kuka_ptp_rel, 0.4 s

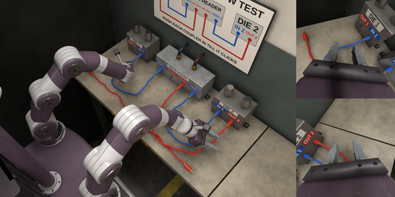R joints 2 20 20 105 87 -39 135, 528 -346 95, 45 -65 -61, -83 -56 -2, 44. L joints -12 25 16 102 101 -49 132, 539 253 96, 44 66 -61, 84 -54 1, 44. Torso joints 641. Base. Camera 41 -517 1117, 36 43 -83, 72 -69 -4

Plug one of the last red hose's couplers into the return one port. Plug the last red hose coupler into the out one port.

R: PTP_REL {A1 -5.67, A2 -1.38, A3 0.22, A4 3.06, A5 15.03, A6 -11.79, A7 4.39}
L: PTP_REL {A1 6.55, A2 -2.81, A3 1.42, A4 3.41, A5 4.70, A6 -4.50, A7 3.97}
